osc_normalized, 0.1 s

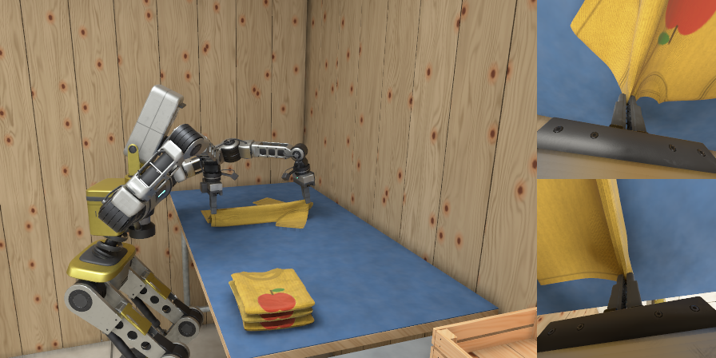R 267 136 75, 1 0 -100, 43 -90 0, 4. L 626 304 76, 18 9 -98, -43 90 0, 4. Base. Camera 587 -1436 611, -7 97 -25, 100 7 1

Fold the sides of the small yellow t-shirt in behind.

[0.000, -0.005, 0.006, 0.000, 0.000, 0.000, 0.91, 0.000, 0.000, 0.000, 0.000, 0.000, 0.000, 0.90, 0.000, 0.000, 0.000]
